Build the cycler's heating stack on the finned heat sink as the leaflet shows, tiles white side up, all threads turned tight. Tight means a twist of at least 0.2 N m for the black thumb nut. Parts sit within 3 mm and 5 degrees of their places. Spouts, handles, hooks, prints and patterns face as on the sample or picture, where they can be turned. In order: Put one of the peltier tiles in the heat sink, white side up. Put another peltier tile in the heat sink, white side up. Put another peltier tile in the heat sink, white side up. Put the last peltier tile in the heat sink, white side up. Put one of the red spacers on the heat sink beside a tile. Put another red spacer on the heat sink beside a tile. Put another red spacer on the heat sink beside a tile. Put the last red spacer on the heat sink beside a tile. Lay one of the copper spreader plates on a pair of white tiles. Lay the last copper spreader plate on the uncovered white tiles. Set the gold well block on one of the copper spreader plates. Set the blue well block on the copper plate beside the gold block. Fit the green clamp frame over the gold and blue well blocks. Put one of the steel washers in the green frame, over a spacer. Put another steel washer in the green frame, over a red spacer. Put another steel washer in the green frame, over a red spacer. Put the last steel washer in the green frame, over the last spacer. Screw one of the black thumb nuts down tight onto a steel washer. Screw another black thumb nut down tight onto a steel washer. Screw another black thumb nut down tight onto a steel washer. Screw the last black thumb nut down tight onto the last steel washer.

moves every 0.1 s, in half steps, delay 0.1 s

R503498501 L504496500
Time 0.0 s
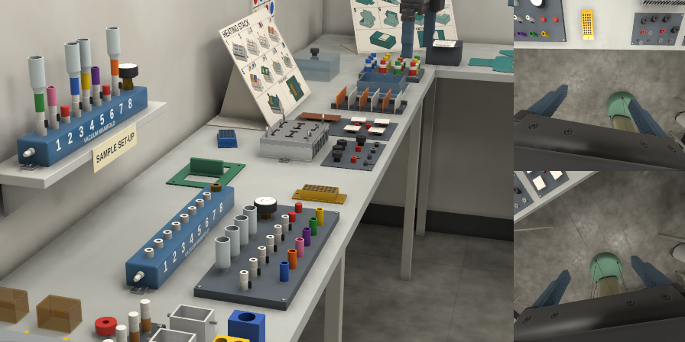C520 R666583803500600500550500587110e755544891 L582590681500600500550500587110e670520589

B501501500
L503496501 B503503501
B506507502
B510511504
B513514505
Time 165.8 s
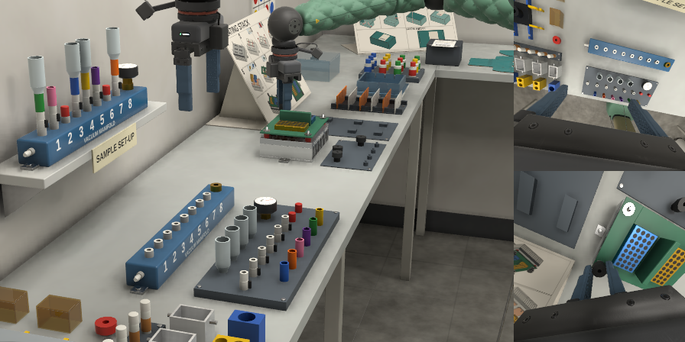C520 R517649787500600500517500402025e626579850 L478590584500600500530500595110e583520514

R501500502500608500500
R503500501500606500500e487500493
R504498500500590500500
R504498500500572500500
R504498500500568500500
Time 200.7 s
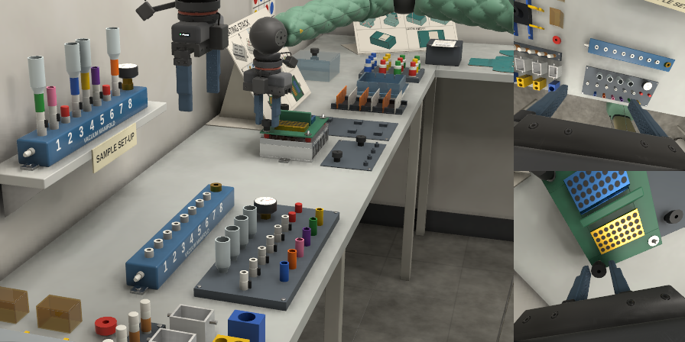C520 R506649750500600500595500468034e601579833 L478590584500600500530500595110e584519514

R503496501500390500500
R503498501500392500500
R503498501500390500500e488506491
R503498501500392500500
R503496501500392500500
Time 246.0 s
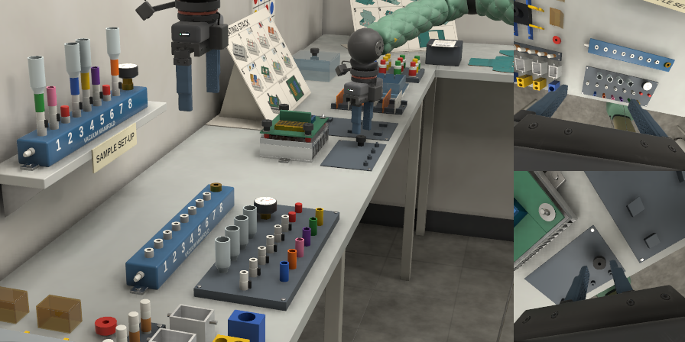C520 R566660771500600500564500577038e654584860 L478590584500600500530500595110e583519514

hold
hold
R501504502
R501512502
R503520501
R503522501
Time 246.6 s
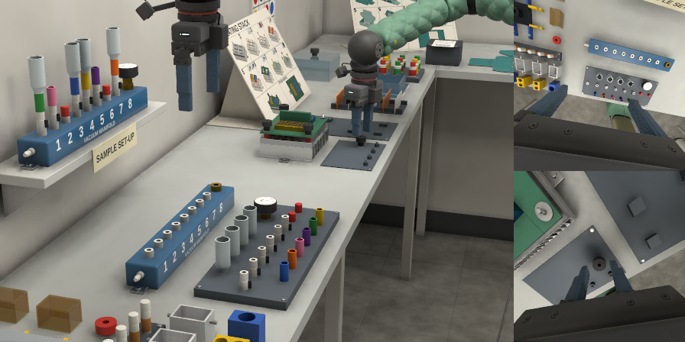C520 R566662771500600500564500577038e654585860 L478590584500600500530500595110e583519514

R503518501
R503510501
hold
hold
R503498501500500500477
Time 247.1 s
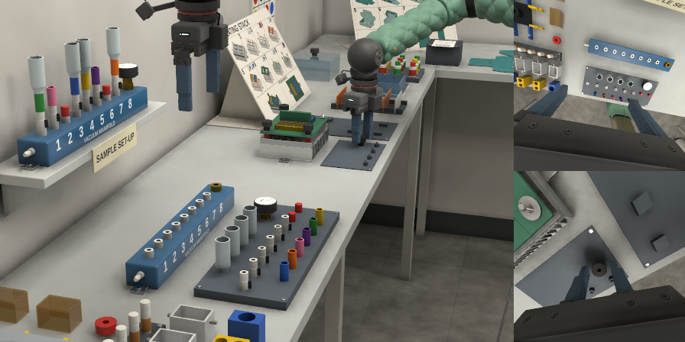C520 R566666771500600500564500577038e653587860 L478590584500600500530500595110e583519514

hold
hold
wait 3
R503496501
R503486501
R501474502501498502500
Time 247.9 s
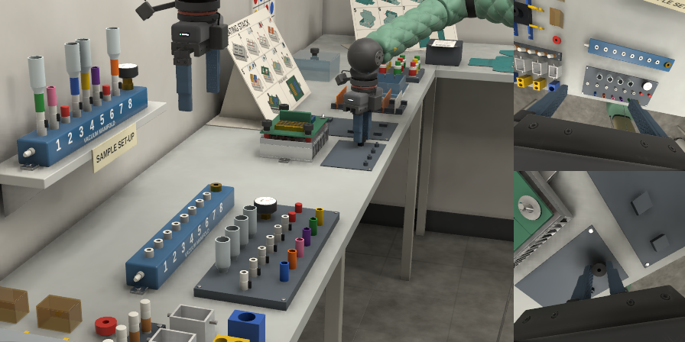C520 R566665771500600500564500577025e653586860 L478590584500600500530500595110e583519514

R493464504501490502500
R487458505500482500500
R481458508500474500500
R476462511500468500500
R474466512500466500500e478482494 Le484496513
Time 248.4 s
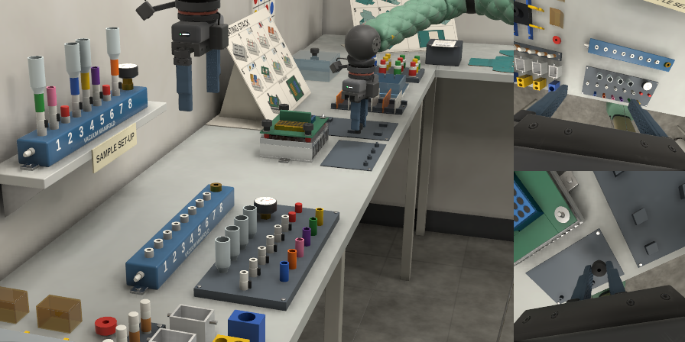C520 R563656772499600500551500586025e652583859 L478590584500600500530500595110e583519514

R474470510500466500500
R474472510500466500500
R474474510500466500500
R474478512500466500500
R474478512500466500500
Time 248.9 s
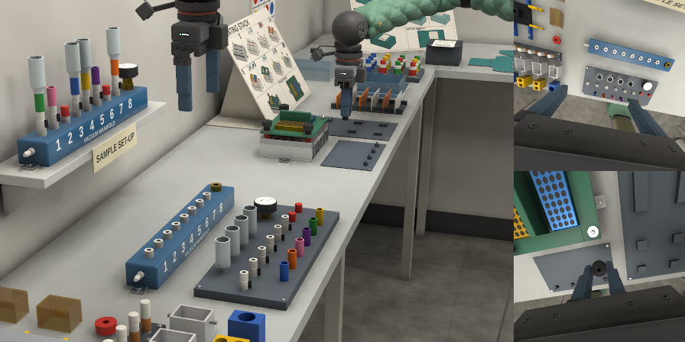C520 R555648775500600500520500598025e648579858 L478590584500600500530500595110e583519514

R476478511501466502500
R474480512501466502500
R474482510500466500500e476492493
R474486510500466500500e476492493
R478490510501470502500e477498492
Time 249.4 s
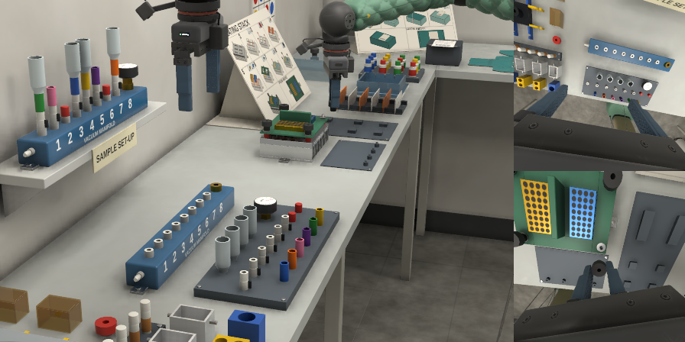C520 R547643777500600500487500599025e644577857 L478590584500600500530500595110e583518514

R481496508501474502500e480498493
R485500506500478500500e477502492
R489504506500484500500
R496510505500490500500
R501514502
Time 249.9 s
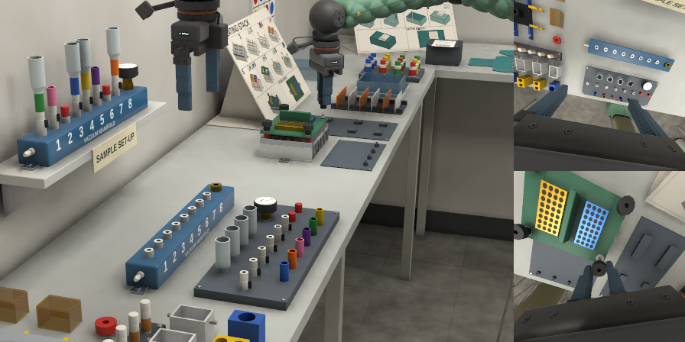C520 R542644779500600500467500594025e642577856 L478590584500600500530500595110e583518514

hold
R501500502
hold
hold
R505502502
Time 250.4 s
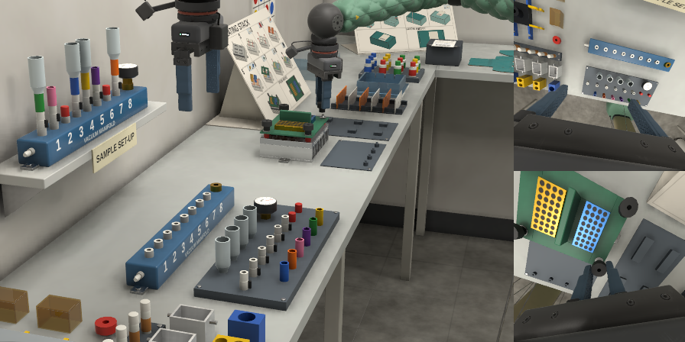C520 R542646779500600500466500594025e642578856 L478590584500600500530500595110e583518514

R505506502
R505508502
R503508501
R503506501
R503504501
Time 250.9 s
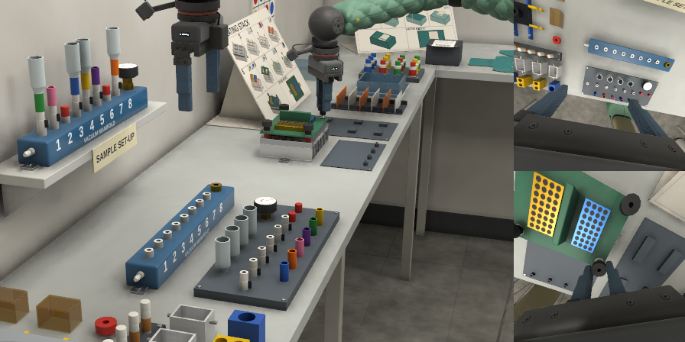C520 R542648779500600500466500594025e642579856 L478590584500600500530500595110e583518514

R503502501
hold
hold
R503500501498544501500
R502500499498590501500e491500496
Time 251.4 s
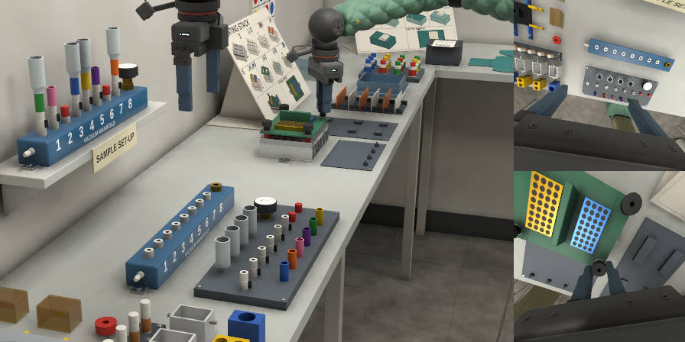C520 R542648779500600500478500598025e642579856 L478590584500600500530500595110e583518514

R502500499500606500500
R502500499500604500500
R500500500498606501500
R500500500498606501500e489502497
R500500500500606500500
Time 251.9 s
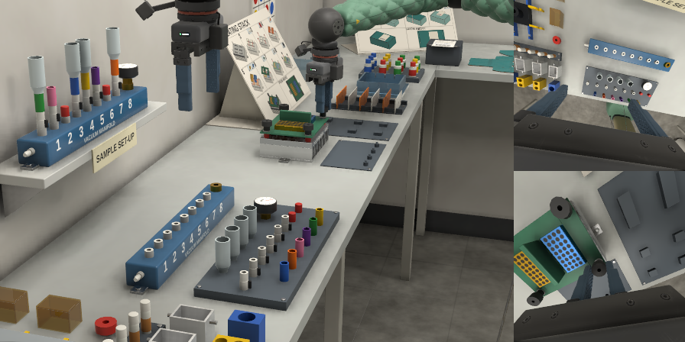C520 R542648779500600500570500571025e641579856 L478590584500600500530500595110e583519514

R500500500500606500500
R501500502501606502500e492506498 Le487500514
R501500502501608502500
R501500502500606500500e492502498
R501500502498606501500
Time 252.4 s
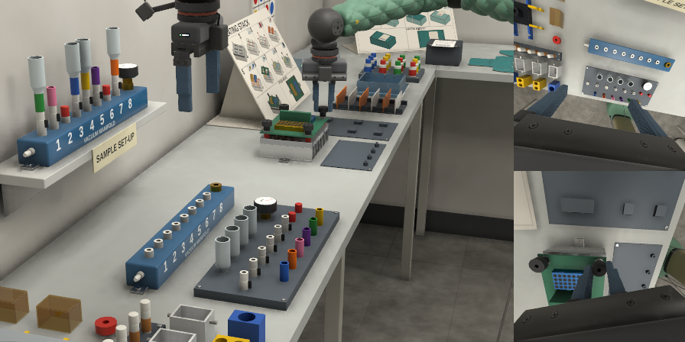C520 R542648779500600500598500478025e641579856 L478590584500600500530500595110e583518514

R501500502501604502500
R501500502500608500500e492502498
R501500502500606500500
R501500502501606502500
R502500504501604502500e492502498
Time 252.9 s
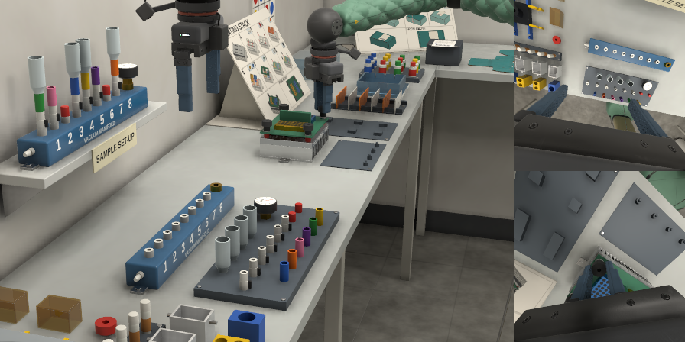C520 R541648779500600500534500406025e641580856 L478590584500600500530500595110e583519514

R502500504500606500500
R502500504500608500500
R502500504501606502500e495504498
R504500503501606502500
R504500503500606500500
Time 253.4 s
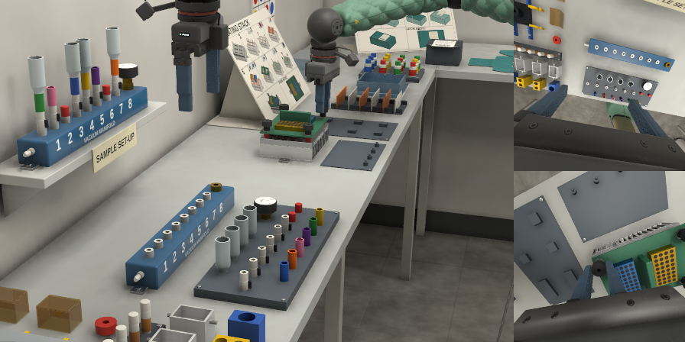C520 R542648779500600500440500420025e642580856 L478590584500600500530500595110e583519514

R504500503500608500500e492502498
R504500503500608500500
R503500501500604500500
R503500501500606500500e492502498
R503500501500604500500
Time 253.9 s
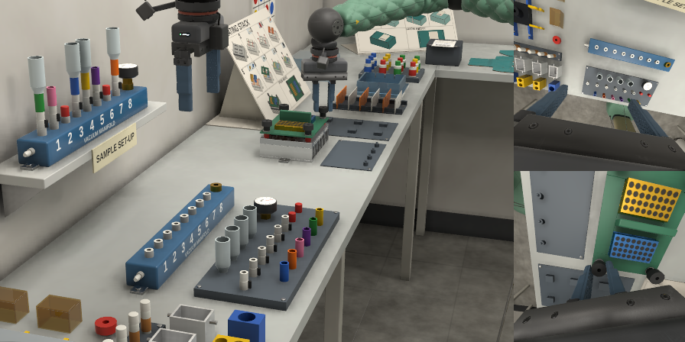C520 R542649779500600500400500508025e642580856 L478590584500600500530500595110e583519514

R503500501500600500500
R503500501500560500500
R503500501500520500500
hold
hold
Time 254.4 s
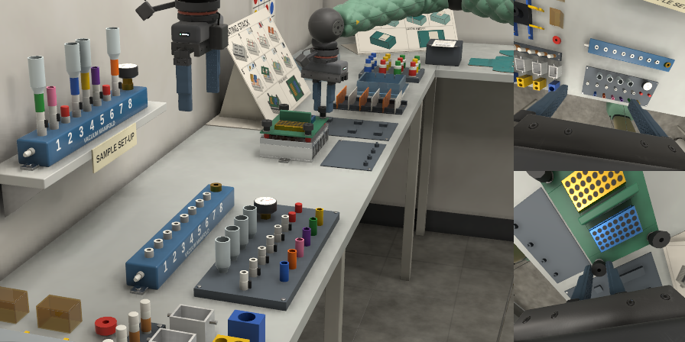C520 R542649779500600500416500554025e642581856 L478590584500600500530500595110e583519514

R503500501500454500510e492496498
R503500501500408500509
R503500501500390500500
R503498501500392500500e492500498
R503496501500392500500
